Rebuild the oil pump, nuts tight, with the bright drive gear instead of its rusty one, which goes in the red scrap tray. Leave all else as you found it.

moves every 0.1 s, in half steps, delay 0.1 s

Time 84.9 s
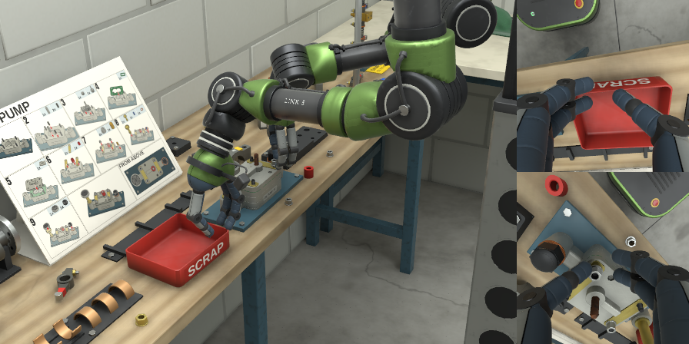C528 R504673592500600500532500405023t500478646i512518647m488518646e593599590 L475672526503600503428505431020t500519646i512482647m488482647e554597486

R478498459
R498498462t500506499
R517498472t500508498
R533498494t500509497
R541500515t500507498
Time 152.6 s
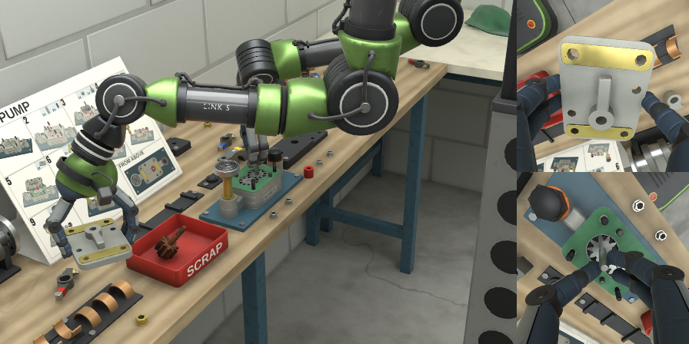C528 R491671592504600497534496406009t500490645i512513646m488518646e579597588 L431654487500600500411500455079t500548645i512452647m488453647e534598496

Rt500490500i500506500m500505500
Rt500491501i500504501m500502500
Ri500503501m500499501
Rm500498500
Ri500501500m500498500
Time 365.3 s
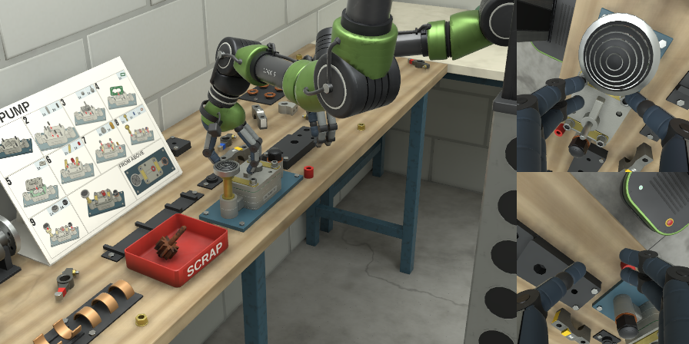C528 R528675624500600500529500404036t500473645i512526647m488526647e614597586 L484670578523597493406524525041t500531646i512473646m488473647e534598506

L506488515
L514498538
L515508544
L512516534
L506520517
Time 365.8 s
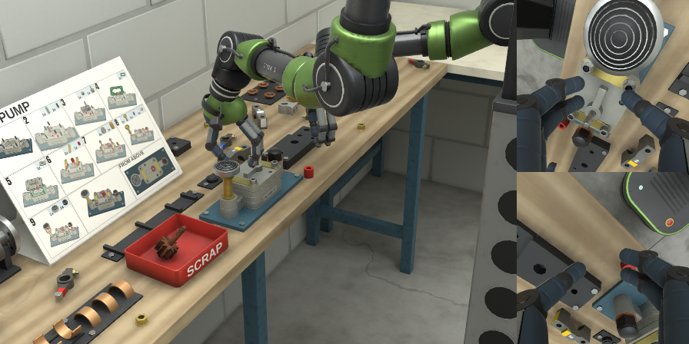C528 R528675624500600500529500404036t500473645i512526647m488526647e614597586 L485669583524597494407524526039t500529646i512473646m488473647e532597510

L504524504
L502518500
hold
L500504498
hold
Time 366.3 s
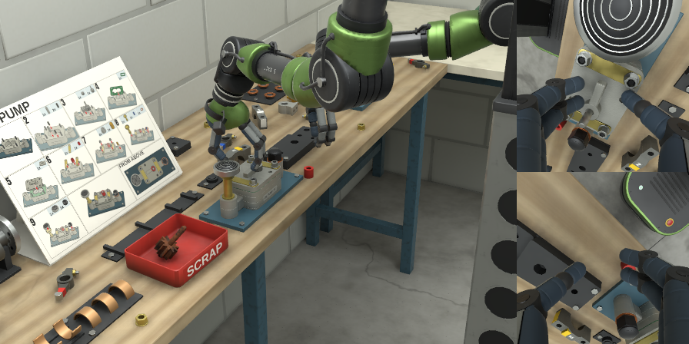C528 R528675624500600500529500404036t500473645i512526647m488526647e614597586 L486672585524597494407524526039t500529646i512473646m488473647e532597511

hold
hold
L514500485t500501500i500499500m500499500
L521500472
L515500459
L497500455
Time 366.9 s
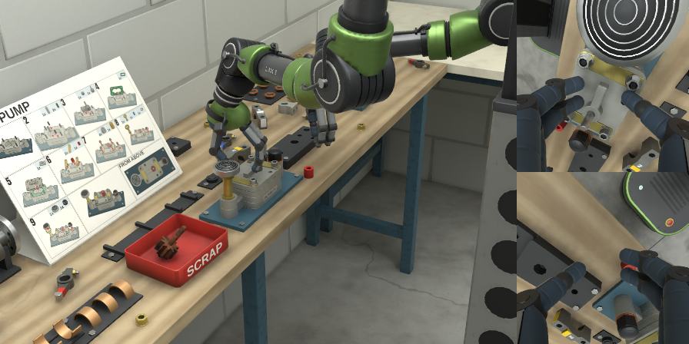C528 R528675624500600500529500404036t500473645i512526647m488526647e614597586 L487672584524597494407524526039t500529645i512472646m488472647e533597509

L477502455
L462500466
L463502486t500506501
L471500509t500508501
L495500526t500504501
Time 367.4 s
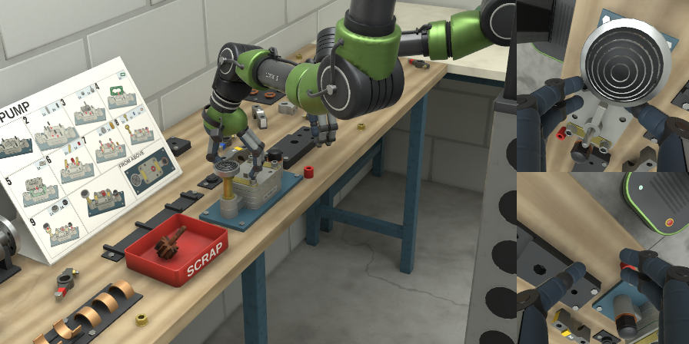C528 R528675624500600500529500404036t500473645i512526647m488526647e614597586 L483672577524597494407524526039t500528645i512472646m488472647e533598507

L514498536t500501500
L531498534t500499500
L540498524
L538500504t500494499
L530500485t500491499
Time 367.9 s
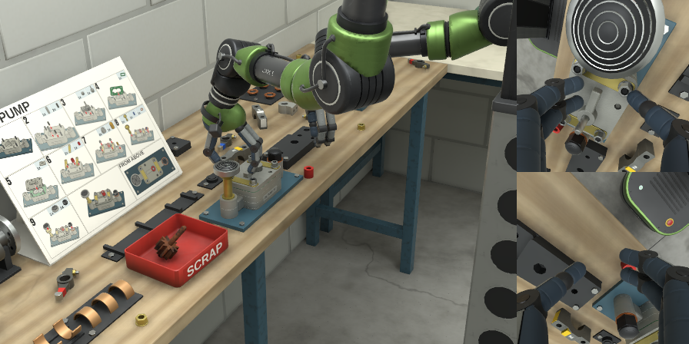C528 R528675624500600500529500404036t500473645i512526647m488526647e614597586 L485672583523597494406524526046t500535646i512472646m488472647e532597509

L512502467t500491499
L493502457t500492499
L473502457
L463500470
L465500490t500503501
